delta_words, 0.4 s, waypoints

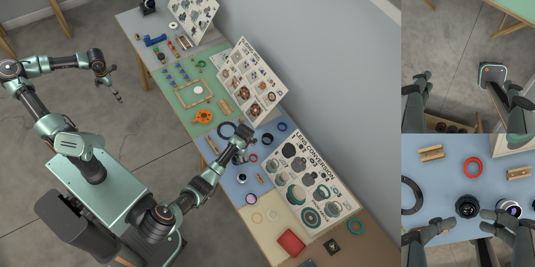R 209 1452 643, 0 100 0, 36 0 -93, 36, tips 0 -27 129, 12 26 131, -12 26 131. L -422 1261 888, 0 100 0, 76 0 -65, 126, tips 0 75 145, 12 -74 147, -12 -74 147. Base. Camera 1535, 1 88 47, 100 -1 0

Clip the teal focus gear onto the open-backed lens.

R right 20 up 10 near 30 open 22t500489508i500515512m500516512 L left 1 B500500500
